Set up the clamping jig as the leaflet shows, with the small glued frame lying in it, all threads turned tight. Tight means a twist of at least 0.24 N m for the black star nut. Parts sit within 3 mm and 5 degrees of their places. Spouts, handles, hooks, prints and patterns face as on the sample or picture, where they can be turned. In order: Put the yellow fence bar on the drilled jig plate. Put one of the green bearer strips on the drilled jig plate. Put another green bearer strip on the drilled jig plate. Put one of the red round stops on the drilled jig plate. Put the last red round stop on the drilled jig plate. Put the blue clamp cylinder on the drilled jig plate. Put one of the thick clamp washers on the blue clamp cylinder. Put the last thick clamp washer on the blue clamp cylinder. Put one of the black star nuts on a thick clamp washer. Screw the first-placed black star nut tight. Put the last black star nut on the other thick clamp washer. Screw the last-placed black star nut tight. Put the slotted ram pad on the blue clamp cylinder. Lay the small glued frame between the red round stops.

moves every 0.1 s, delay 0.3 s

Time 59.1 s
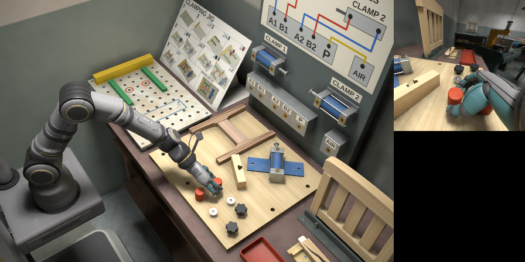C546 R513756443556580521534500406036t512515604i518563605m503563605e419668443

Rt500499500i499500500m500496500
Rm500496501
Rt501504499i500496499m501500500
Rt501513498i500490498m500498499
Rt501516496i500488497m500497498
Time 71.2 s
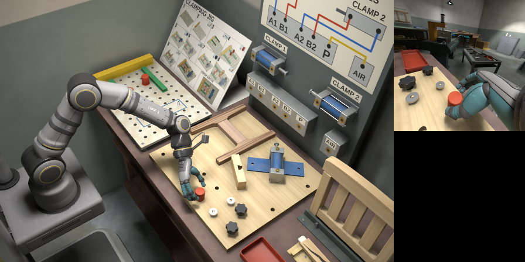C546 R499754434555580474458500409044t512511604i517568606m503567606e419673459

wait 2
Rt500505500i500495500m500494500
R500500499
Rt500505500i500494500m500494500
Rt500505500i500493500m500494500
Rt500504500i500493500m500494500
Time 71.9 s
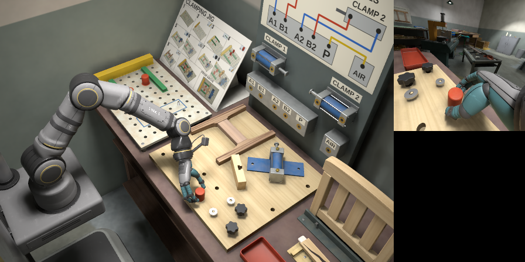C546 R499756434555580475458500409043t512512605i517567606m503567606e420675461

Rt500504500i500493500m500494500
Rt501500500i500497499m500498499
Rt501508498i500494498m500497498
Rt501517496i500490497m500496498
Rt502522494i500487496m500494498
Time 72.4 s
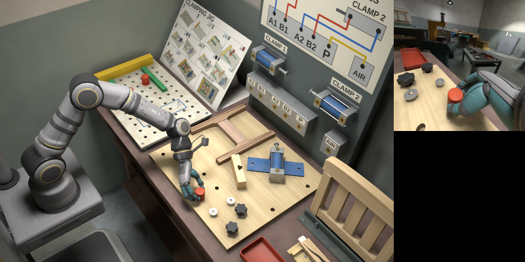C546 R499756433555580475458500409028t512517605i517558606m503558606e420675461

R500498500
R500496500t502521494i499486496m501493498
R500492500
R500489500
R500486500
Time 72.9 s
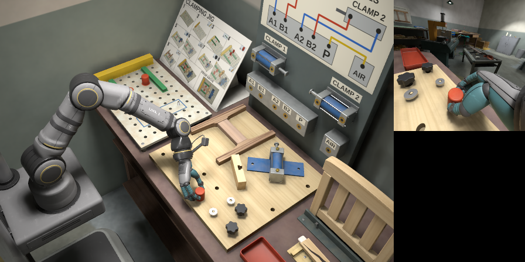C546 R499756433555580475458500409025t513519604i518557605m503557605e420675461

R500483500
R497479506500498500500
R491477517500495501500
R483478532500491501500
R474483545500487501500
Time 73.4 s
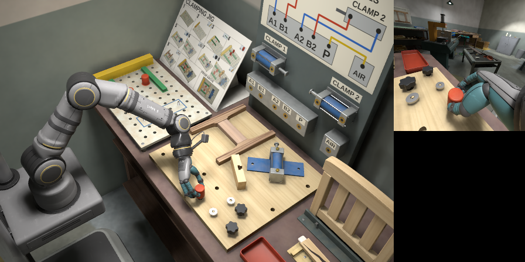C546 R499752434555580475458500409025t513519604i517557605m504557605e418673460

R469488555500484500500
R467492559500483500500
R466496561500483501500e470492506
R466497561500483501500e470495510
R466498562500482501500e471497512
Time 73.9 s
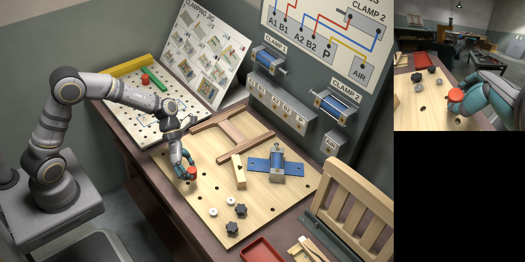C546 R492744448557580483471500404025t513519604i517557605m504557605e408667458

R466498561500482501500e474498509
R466498561500482501500e478499508
R466498561500483501500e482500507
R467498561500483501500e485501508
R467498561500482501500
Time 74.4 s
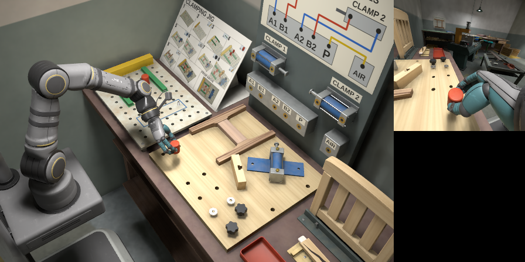C546 R477742474559580498497500400025t513519604i517557605m504557605e396664462

R467498561500482501500
R467497561501482501500
R467498561501482501500
R467498561500482501500
R467498562500482500500
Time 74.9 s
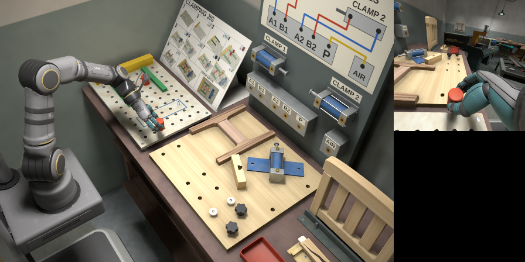C546 R462742501557581513523499403025t513519604i517557605m504557605e389665465

R467497562500482500500
R467497561500482500500
R467498561500482501500
R468499561500482501500
R468500561500482501500
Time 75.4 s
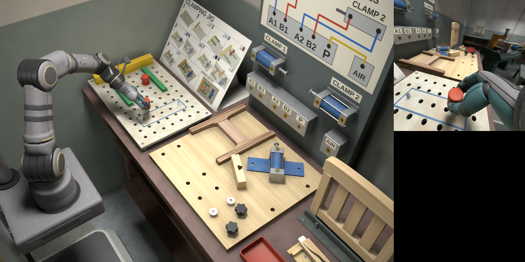C546 R447741528551581527547499412025t513519604i517557605m504557605e385669472

R468503559501483501500
R470508556501484500500
R477513544501487500500
R486518528500491500500
R494516513
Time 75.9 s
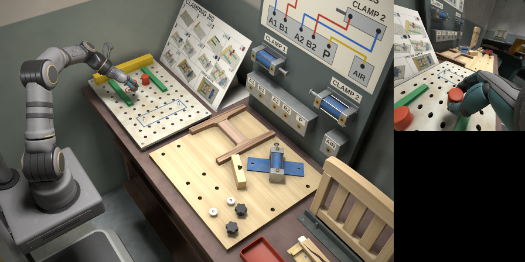C546 R434741552543582537566499425025t513519604i517557605m504557605e381676482

R499511504
hold
hold
R501500499
hold
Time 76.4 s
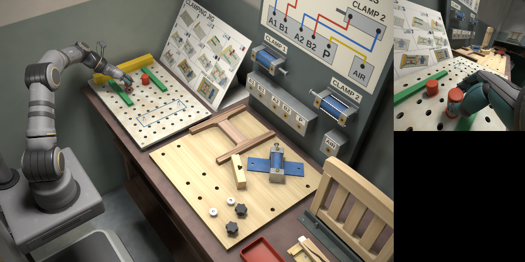C546 R426747567537582543577499436025t513519604i517557605m504557605e379684488

hold
hold
hold
R501499498
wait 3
R501501499
R501502499501500500500
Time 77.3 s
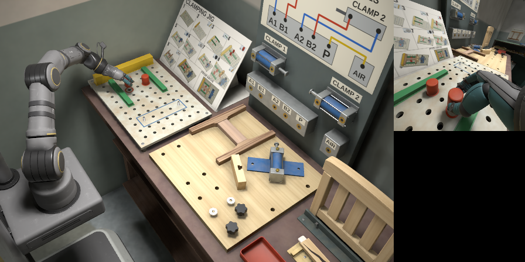C546 R426748567537582543577500436025t513519604i517557605m504557605e379684488

R501505499
R500507499
R500511499
R500514499
R501512499
hold
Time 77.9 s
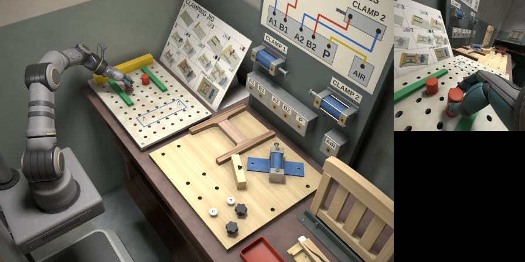C546 R426749566537582544577500436025t513519604i517557605m504557605e379684488

hold
hold
hold
Rt501511498i500493498m500496499
Rt500501500i500499500m500499500
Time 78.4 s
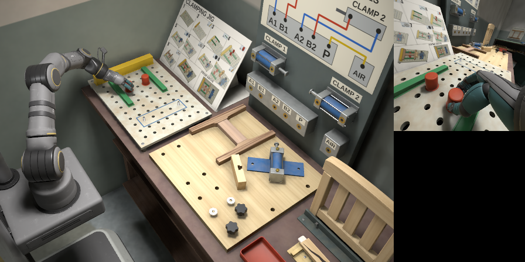C546 R426753566537582544577500436025t513519604i517557605m504557605e379685489

R501498500t500499500i500501500m500501500
R501496500t500499500i500502500m500502500
R500491500t500499500i500502500m500503500
R500485499t500498500i500503500m500503500
R500477499t500492500i500509500m500509500
R501472499t500488500i500514500m500513500
